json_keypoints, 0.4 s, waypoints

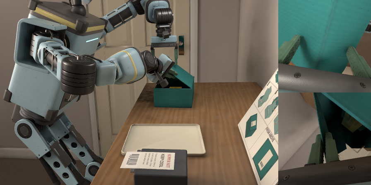R 526 -66 138, 50 77 -39, -61 -1 -79, 6. L 481 55 170, 2 0 -100, -100 4 -2, 91. Base. Camera 584 -1270 390, -17 95 -26, 99 16 -5
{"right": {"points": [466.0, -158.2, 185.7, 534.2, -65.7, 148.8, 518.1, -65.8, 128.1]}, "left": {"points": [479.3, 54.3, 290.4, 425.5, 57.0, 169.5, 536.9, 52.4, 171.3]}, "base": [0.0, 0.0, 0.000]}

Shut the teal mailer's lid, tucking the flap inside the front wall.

{"right": {"points": [466.1, -159.3, 182.4, 532.7, -67.0, 143.4, 520.6, -67.1, 127.4]}, "left": {"points": [481.2, 54.3, 279.4, 433.4, 57.6, 156.1, 544.4, 51.1, 163.3]}}
